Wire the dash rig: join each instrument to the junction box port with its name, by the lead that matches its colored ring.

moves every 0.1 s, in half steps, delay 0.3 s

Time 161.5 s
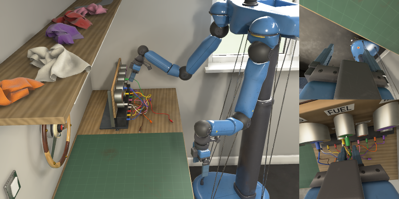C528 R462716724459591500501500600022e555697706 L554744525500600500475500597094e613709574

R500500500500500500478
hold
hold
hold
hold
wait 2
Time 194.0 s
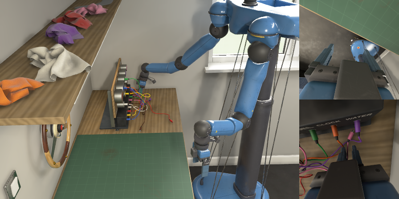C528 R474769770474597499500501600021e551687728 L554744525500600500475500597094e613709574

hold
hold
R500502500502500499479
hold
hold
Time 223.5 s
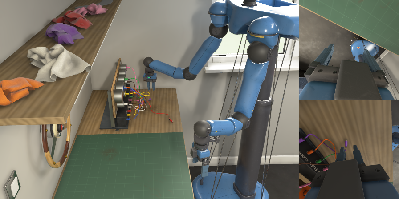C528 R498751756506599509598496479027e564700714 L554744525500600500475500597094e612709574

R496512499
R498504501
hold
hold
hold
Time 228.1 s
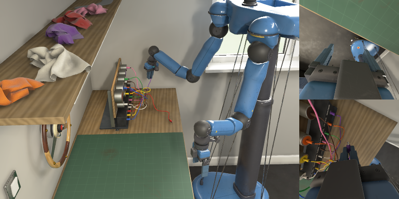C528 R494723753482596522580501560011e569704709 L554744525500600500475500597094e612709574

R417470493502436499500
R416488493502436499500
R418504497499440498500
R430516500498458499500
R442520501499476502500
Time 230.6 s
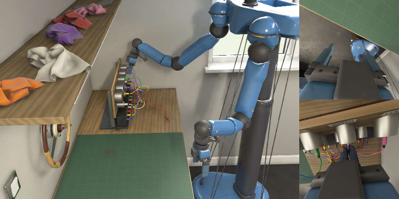C528 R458713751470595500501500600011e544685720 L554744525500600500475500597094e612709574

hold
R486500502
R477500500
R471500499
R463500501
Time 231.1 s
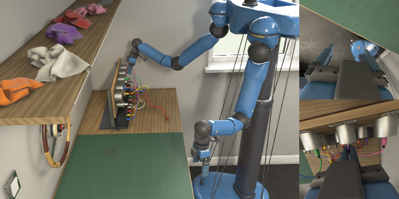C528 R457713751470595500501500600011e544685720 L554744525500600500475500597094e612709574

R465500501
hold
hold
hold
R490498501
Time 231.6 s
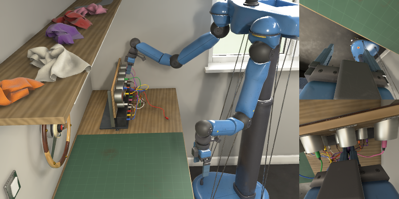C528 R456713751472596499501501600011e541681721 L555744525499600500475500597094e613709574

R502498501
R506498498
hold
hold
hold
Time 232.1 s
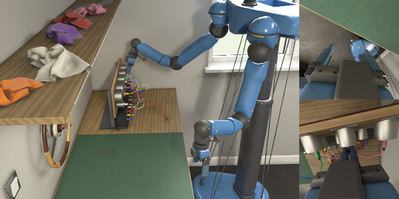C528 R456713751470595500501500600011e542684720 L554744525500600500474500597094e612709574

R502498499500500500500 B500500500
hold
hold
hold
R502498499500500500516
hold
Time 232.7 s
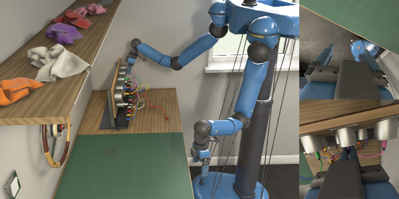C528 R456714751469595500501500600011e543684720 L554744525500600500474500597094e612709574

hold
hold
hold
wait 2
R512490499
R526476495501498502500
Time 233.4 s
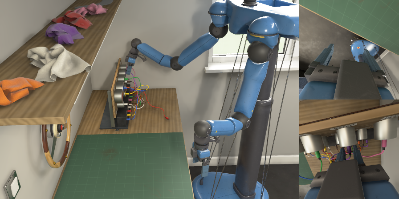C528 R456713751469595501501500600027e543684720 L554744525500600500474500597094e612709574

R543468484503488510500
R561466472506476515500
R577478455511460518500
R587492436513446519500
R586512426512440515500
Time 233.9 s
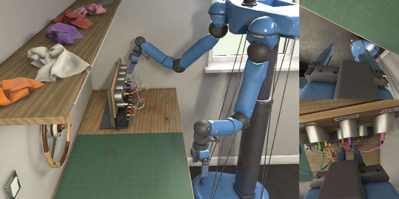C528 R463708748465594500494498600027e547688719 L554744525500600500474500597094e612709574

R581530423513438509500
R574544421514438507500
R572554419514438505500
R571556417513436501500
R569554418515436500500
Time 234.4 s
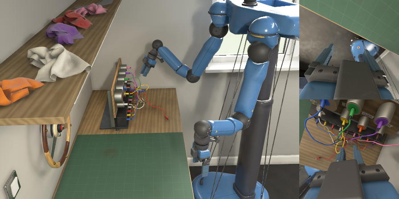C528 R486710730454588489447482583027e569704709 L554744525500600500474500597094e612709574

R570556420514436498500
R568556422514434496500
R563562426514434496500
R557570433514436496500
R549578444513436493500
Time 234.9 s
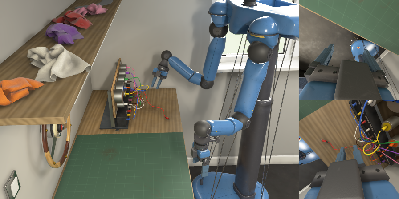C528 R505726707465590476410474534027e590711698 L554744525500600500474500597094e612709574

R542586454513436488500
R530586465510440483500
R521580476507444478500
R514564484504454474500
R510548489500466475500
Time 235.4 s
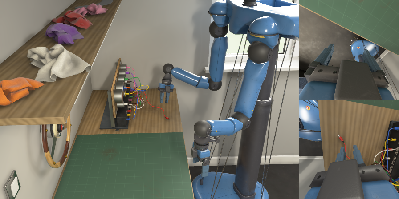C528 R519748691488596473406481471027e602711693 L554744525500600500474500597094e612709574

R507534494499478482500
R505522495499488490500
R505512497
hold
hold
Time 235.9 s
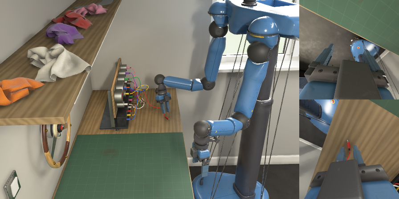C528 R522762687517595475419499441027e592711694 L554744525500600500474500597094e612709574

hold
hold
R500516500
R502532501
R502536501
R502534499
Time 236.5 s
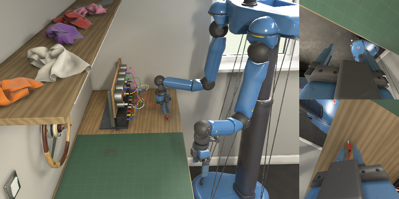C528 R523763687518595475420500440027e592711694 L554744525500600500474500597094e612709574

R500524500
R500512500
hold
hold
hold
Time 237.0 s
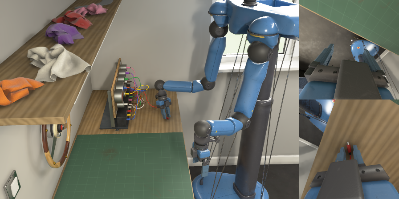C528 R523772687518595475420500440027e592711694 L554744525500600500474500597094e612709574

hold
R501500502
R502500501
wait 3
R500500500500500500473
hold
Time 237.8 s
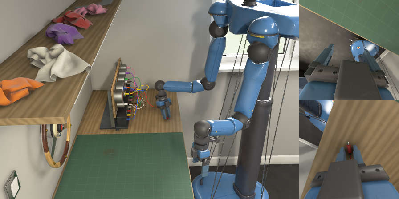C528 R523773687518595475420500440027e592711694 L554744525500600500474500597094e612709574

hold
hold
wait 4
R501478502500504500500
R501456502501510502500
R502440499499524504500
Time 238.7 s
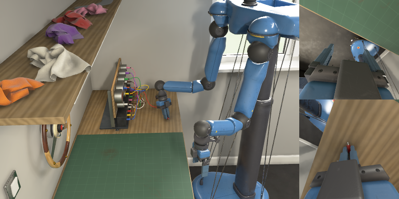C528 R523773687518595475420500440011e592711694 L554744525500600500474500597094e612709574

R501426498498544507500
R493416498498558509500
R482410494498566507500
R464412489495570503500
R448420483492572502500
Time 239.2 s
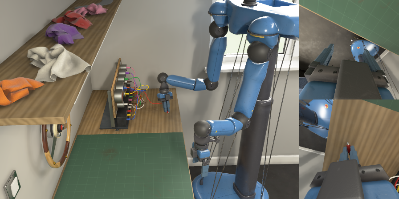C528 R523760687509596472410496457011e597711694 L554744525500600500474500597094e612709574

R435432480492572500500
R425440476493570498500
R419442474495570495500
R416444472496572493500
R418446472496572493500
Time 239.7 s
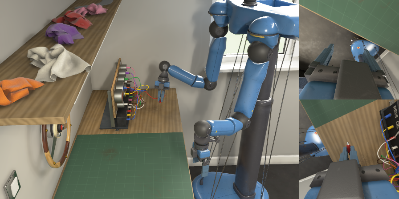C528 R510736683484594470405493529011e595711694 L554744525500600500474500597094e612709574

R418446472498570494500
R417448474498570494500
R417454474499572496500
R415470477500570500500
R415486483500564500500
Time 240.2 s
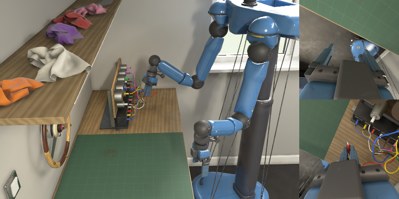C528 R489722676474595481438499579011e573707692 L554744525500600500474500597094e612709574

R425504491500548500500
R439518497501530502500
R457518501499514502500
R476508502
R490502503500500500500
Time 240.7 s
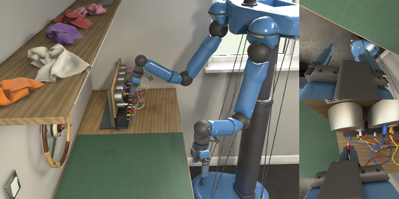C528 R465716670470595499497500600011e553697684 L554744525500600500474500597094e612709574

hold
hold
hold
R494500500
R488500501
R486500502
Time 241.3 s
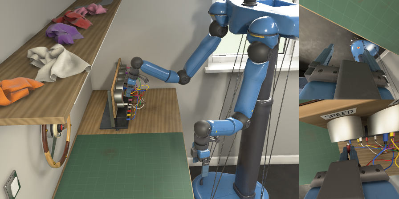C528 R459718671469595500501500600011e549694684 L554744525500600500474500597094e612709574

R485500500
R484498500
R482498501
R475498500
R469498500
